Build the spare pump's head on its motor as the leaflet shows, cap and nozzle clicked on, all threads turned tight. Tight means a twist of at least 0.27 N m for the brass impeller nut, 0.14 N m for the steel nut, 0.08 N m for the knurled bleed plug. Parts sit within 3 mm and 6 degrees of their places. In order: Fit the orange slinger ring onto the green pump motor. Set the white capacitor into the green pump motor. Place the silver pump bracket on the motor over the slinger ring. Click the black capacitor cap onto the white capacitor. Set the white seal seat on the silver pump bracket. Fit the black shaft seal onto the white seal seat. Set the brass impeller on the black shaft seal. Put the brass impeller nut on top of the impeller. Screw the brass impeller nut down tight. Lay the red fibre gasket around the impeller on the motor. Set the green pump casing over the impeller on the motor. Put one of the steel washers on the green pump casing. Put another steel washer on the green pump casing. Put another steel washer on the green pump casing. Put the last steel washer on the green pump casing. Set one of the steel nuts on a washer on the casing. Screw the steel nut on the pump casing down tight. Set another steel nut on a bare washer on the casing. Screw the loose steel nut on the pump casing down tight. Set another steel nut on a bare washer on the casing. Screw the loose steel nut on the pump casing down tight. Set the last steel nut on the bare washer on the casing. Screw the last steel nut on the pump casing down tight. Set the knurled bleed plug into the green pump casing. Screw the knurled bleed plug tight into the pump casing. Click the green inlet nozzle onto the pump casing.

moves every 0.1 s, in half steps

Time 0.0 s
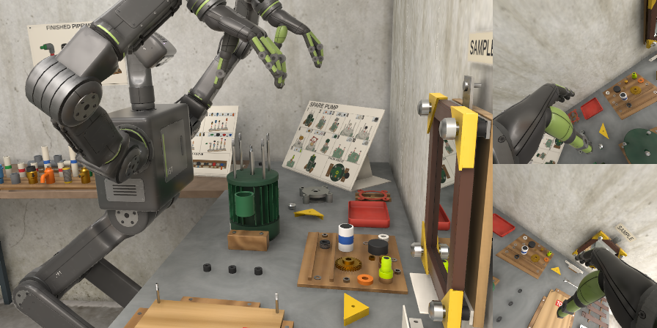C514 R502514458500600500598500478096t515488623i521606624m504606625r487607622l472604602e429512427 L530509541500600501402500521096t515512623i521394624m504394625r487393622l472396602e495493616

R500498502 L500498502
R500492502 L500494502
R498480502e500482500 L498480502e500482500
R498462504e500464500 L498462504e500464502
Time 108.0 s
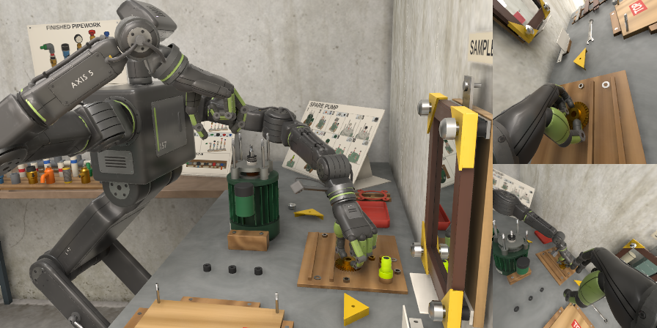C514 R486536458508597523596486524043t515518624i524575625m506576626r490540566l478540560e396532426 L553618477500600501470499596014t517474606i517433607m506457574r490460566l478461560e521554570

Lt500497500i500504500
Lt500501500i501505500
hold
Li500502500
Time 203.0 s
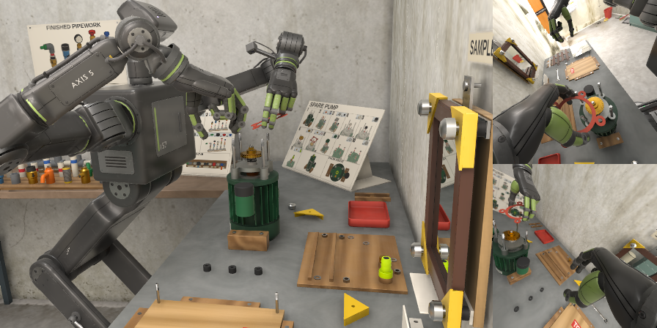C514 R486536458508597523596486524043t515518624i524575625m506576626r490540566l478540560e396532426 L511545537478597506516497599075t517496624i524402625m506411625r490457556l478458551e524518632

L419504450500548502500t501476499e524496421
L450512471500528502500e513502451
L475520489500512502500
L492514500
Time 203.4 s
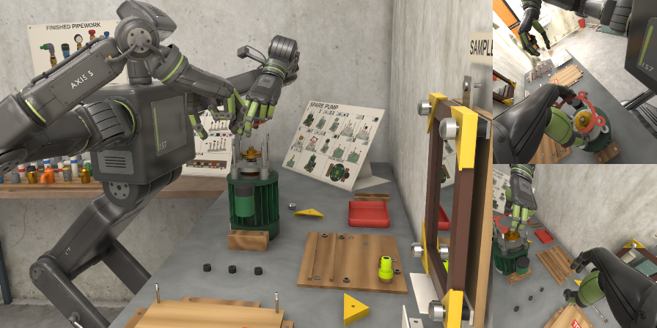C514 R486536458508597523596486524043t515518624i524575625m506576626r490540566l478540560e396532426 L501548531478597511534497594075t516497624i524402625m506411625r490457556l478458551e528519621

hold
hold
hold
hold
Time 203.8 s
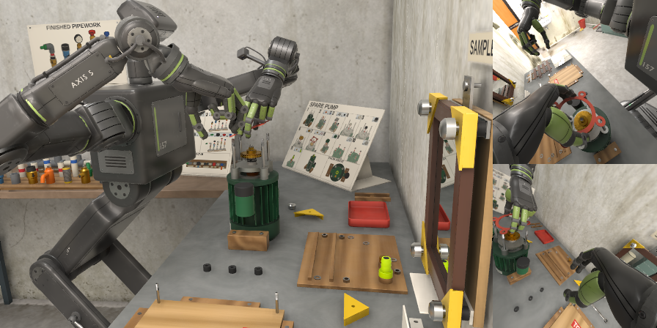C514 R486536458508597523596486524043t515518624i524575625m506576626r490540566l478540560e396532426 L501548531478597511533497594075t516497624i524402625m506411625r490457556l478458551e528519621

hold
hold
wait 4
L500502504500500504500
L500504504503500510500
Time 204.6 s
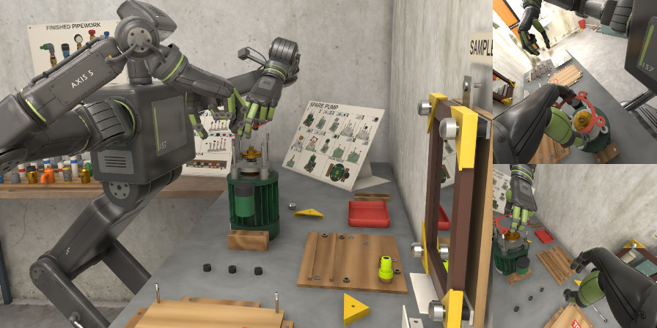C514 R485536458508597523596486524043t515518624i524575625m506576626r490540566l478540560e396532426 L501549531476596511533498594075t516497624i524402625m506411625r490457556l478458551e528520621

L502506502507502520500
L502510502510502528500
L502512502512500531500t501476499
L502510502512500531500
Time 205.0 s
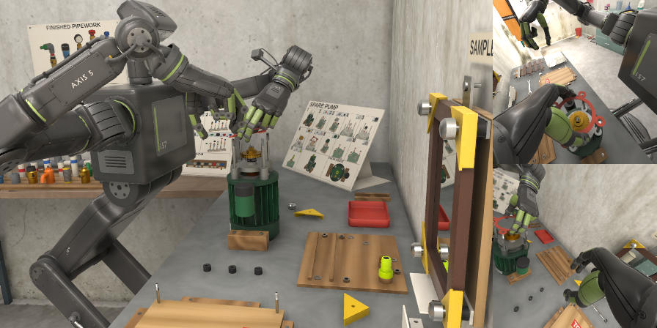C514 R486536458508597523596486524043t515518624i524575625m506576626r490540566l478540560e396532426 L501551531457588518535497594075t515497624i524402625m506411625r490457556l478458551e530525618

L502508502507500524500
L500506502505500516500
hold
hold
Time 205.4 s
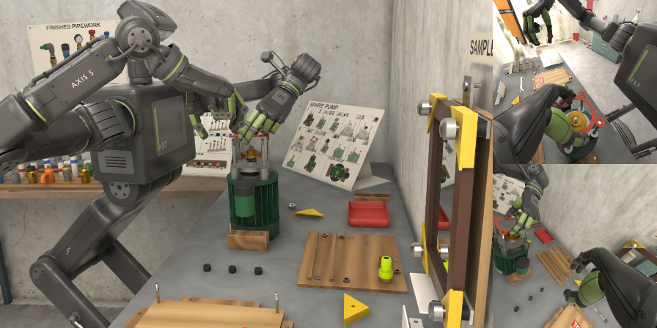C514 R486536458508597523596486524043t515518624i524575625m506576626r490540566l478540560e396532426 L501552531448583521535498594075t515497624i524402625m506411625r490457556l478458551e530529616

hold
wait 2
L500502504502502500500
L500504504504502500500
L498504502
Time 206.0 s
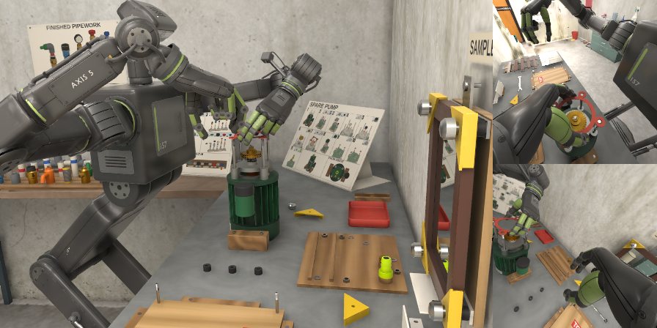C514 R486536458508597523596486524043t515518624i524575625m506576626r490540566l478540560e396532426 L501552531449583523536496593075t515497624i524402625m506411625r490457556l478458551e530529615

hold
L498500504
L498500504
L498500502
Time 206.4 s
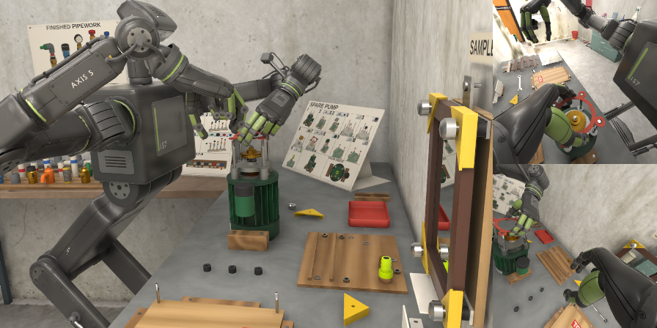C514 R486536458508597523596486524043t515518624i524575625m506576626r490540566l478540560e396532426 L501553531449583523536496593075t515497624i524402625m506411625r490457556l478458551e530529615

L498502500500498500500
hold
L500500502
L502500504
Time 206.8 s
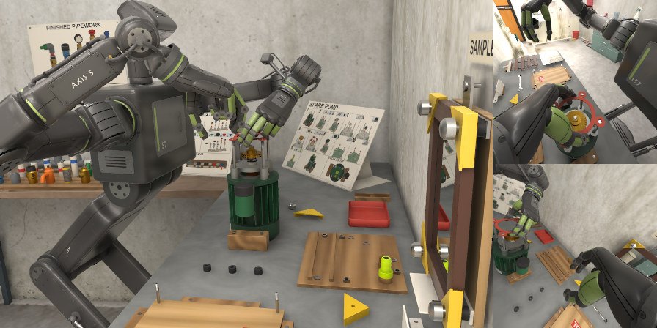C514 R486536458508597523596486524043t515518624i524575625m506576626r490540566l478540560e396532426 L501553531448583523535496594075t515497624i524402625m506411625r490457556l478458551e530529615

L500500506500502500500
L498500504
L498500502500502500500
L498502502
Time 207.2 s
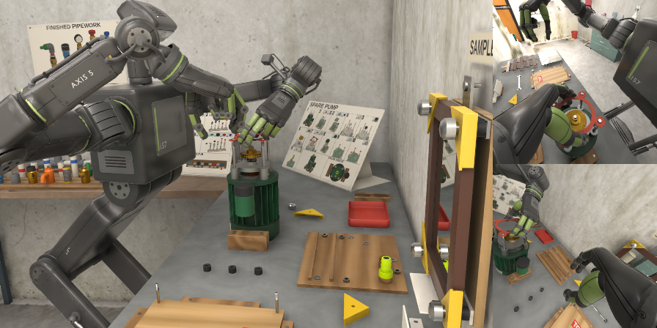C514 R486536458508597523596486524043t515518624i524575625m506576626r490540566l478540560e396532426 L501554531449582524536496593075t514497624i524402625m506411625r490457556l478458551e531530615

Le500496500
Lt504476499m500503500
hold
hold
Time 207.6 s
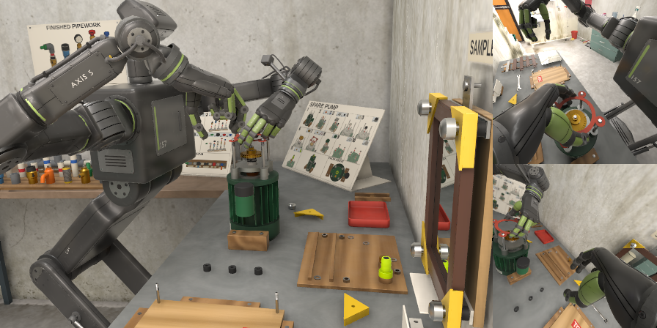C514 R486536458508597523596486524043t515518624i524575625m506576626r490540566l478540560e396531426 L501554531449582524536496593075t516497624i524402625m506411625r490457556l478458551e531529615

hold
L498498500498500498500t502482500i499515502m500502501
L496498498496498494500t500494500i500505501m500501500
L496498500493496486500t500501500i500499500m500499500
L496500502491494478500t500503500i499496500m500497500
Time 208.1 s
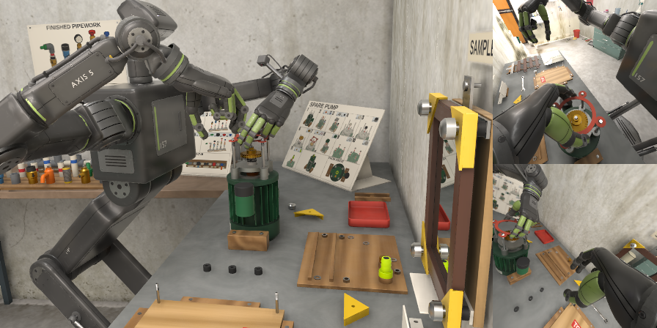C514 R486536458508597523596486524043t515518624i524575625m506576626r490540566l478540560e396531426 L501554531454587520534496594078t515500624i524401625m506411625r490457556l478458551e530528616

L496500502488494473500
L494500502488494471500m500497500
L494500502488492471500i500502500e489472525
L494502502488492471500i500505500
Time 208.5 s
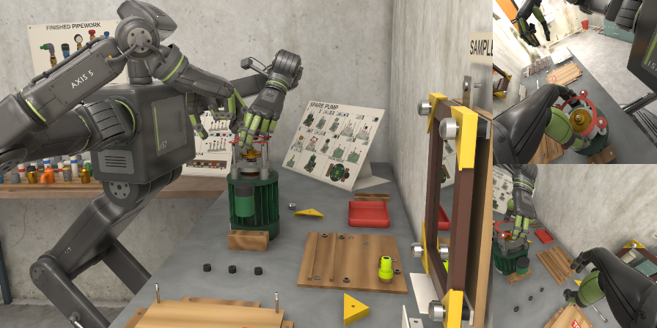C514 R486537458508597523596486524043t515518624i524575625m506576626r490540566l478540560e396532426 L501555530473596510529498596083t515502624i523400625m506408625r490457556l478458551e529524621

L494502504488494469500t501498501
L494502502490494468500
L494504502490492468500
L494504502490492472500t501496500
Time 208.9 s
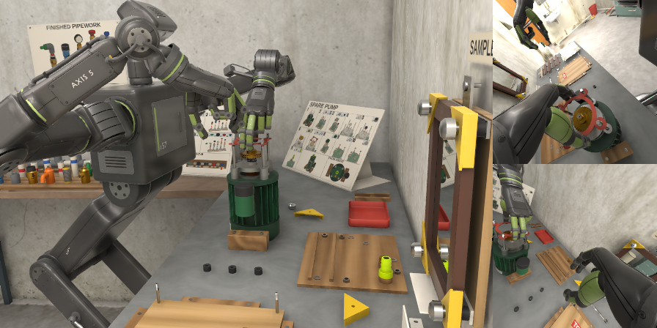C514 R486536458508597523596486524043t515518624i524575625m506576626r490540566l478540560e396532426 L501557530496600502523499597082t515503624i523403625m506407625r490457556l478458551e527519625

L496504502495490482500
L498506502498488494500t502495500
L498506502500486500500
L498506502500486500500e496488504
